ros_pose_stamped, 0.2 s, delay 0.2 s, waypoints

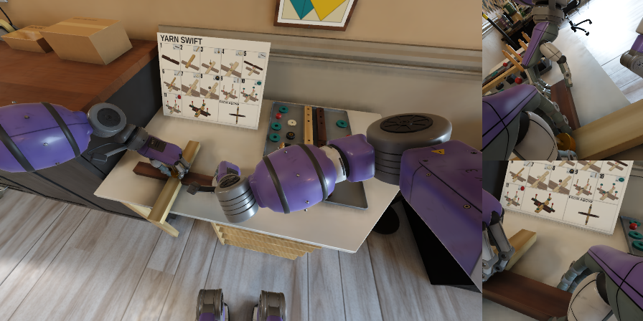R 436 91 23, 8 41 -91, 98 -18 0, 35, tips 15 23 124, 21 72 126, 4 73 125, -13 68 122. L 459 221 39, 0 1 -100, 2 100 1, 20, tips 16 -29 124, 24 -63 125, 5 -66 125, -10 -41 57. Base. Head 2 54. Camera 186 3 498, 58 2 -81, 3 -100 0
right_pose: {position: {x: 0.4356, y: 0.0906, z: 0.0233}, orientation: {x: -0.749, y: -0.626, z: -0.167, w: 0.137}}
right_gripper: {position: 0.0349}
right_thumb: {thumb_x: 0.0153, thumb_y: 0.0226, thumb_z: 0.1241}
right_index: {index_x: 0.0207, index_y: 0.0724, index_z: 0.1255}
right_middle: {middle_x: 0.0038, middle_y: 0.0725, middle_z: 0.1254}
right_ring: {ring_x: -0.0125, ring_y: 0.0680, ring_z: 0.1216}
left_pose: {position: {x: 0.4590, y: 0.2208, z: 0.0389}, orientation: {x: 0.011, y: 1.000, z: 0.003, w: 0.001}}
left_gripper: {position: 0.0204}
left_thumb: {thumb_x: 0.0164, thumb_y: -0.0289, thumb_z: 0.1242}
left_index: {index_x: 0.0238, index_y: -0.0630, index_z: 0.1248}
left_middle: {middle_x: 0.0053, middle_y: -0.0656, middle_z: 0.1253}
left_ring: {ring_x: -0.0097, ring_y: -0.0414, ring_z: 0.0566}
base: {forward: 0.0000, left: 0.0000, turn_left: 0.000}
head: {pan: 0.034, tilt: 0.949}

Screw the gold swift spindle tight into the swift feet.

right_pose: {position: {x: 0.4356, y: 0.0907, z: 0.0235}, orientation: {x: -0.749, y: -0.626, z: -0.167, w: 0.142}}
right_gripper: {position: 0.0199}
right_thumb: {thumb_x: 0.0163, thumb_y: 0.0417, thumb_z: 0.1191}
right_index: {index_x: 0.0204, index_y: 0.0623, index_z: 0.1236}
right_middle: {middle_x: 0.0038, middle_y: 0.0646, middle_z: 0.1233}
right_ring: {ring_x: -0.0127, ring_y: 0.0655, ring_z: 0.1207}
left_pose: {position: {x: 0.4577, y: 0.2193, z: 0.0390}, orientation: {x: 0.413, y: 0.911, z: 0.000, w: 0.000}}
left_gripper: {position: 0.0060}
left_thumb: {thumb_x: 0.0184, thumb_y: -0.0642, thumb_z: 0.1090}
left_index: {index_x: 0.0214, index_y: -0.0470, index_z: 0.1191}
left_middle: {middle_x: 0.0053, middle_y: -0.0473, middle_z: 0.1172}
left_ring: {ring_x: -0.0107, ring_y: -0.0424, ring_z: 0.0557}
base: {forward: 0.0000, left: 0.0000, turn_left: 0.001}
